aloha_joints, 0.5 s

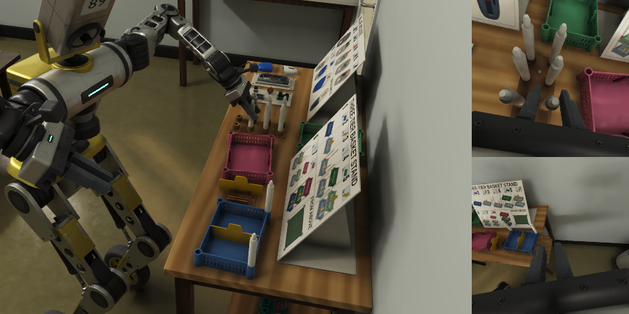R joints 4 115 20 93 -44 64 -23, 456 -367 406, 63 43 -64, 56 -83 0, 15. L joints 92 110 -106 133 -131 52 52, 358 444 75, 60 16 -78, 26 -97 -1, 32. Torso joints 326. Base. Camera 909 -804 920, -35 72 -60, 88 47 4
[1.609, 1.920, -1.857, 2.326, -2.281, 0.915, 0.904, 0.29, 0.070, 1.999, 0.346, 1.618, -0.760, 1.124, -0.407, 0.13, 0.326, 0.000, 0.000, 0.000]

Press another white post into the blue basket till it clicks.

[1.609, 1.922, -1.857, 2.328, -2.281, 0.915, 0.904, 0.00, 0.071, 1.999, 0.346, 1.617, -0.760, 1.125, -0.407, 0.13, 0.326, 0.000, 0.000, 0.000]
